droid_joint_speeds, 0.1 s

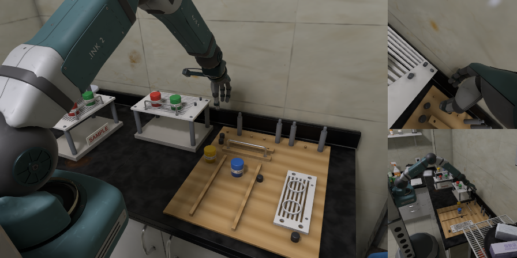R joints 15 52 83 8 -3, 722 -163 153, -1 -3 -100, 98 -22 0, 51, tips 15 14 124, 24 80 126, 6 80 125. Torso joints 712. Base. Camera -147 -313 601, 81 24 -53, 25 -97 -6

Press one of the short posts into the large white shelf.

[0.20, 0.35, -0.48, 0.16, 0.12, 0.47, 0.000, 0.000, 0.000, 0.000, 0.000, 0.000, 0.000, 0.000, 0.000, 0.000, 0.000, 0.000, 0.00]
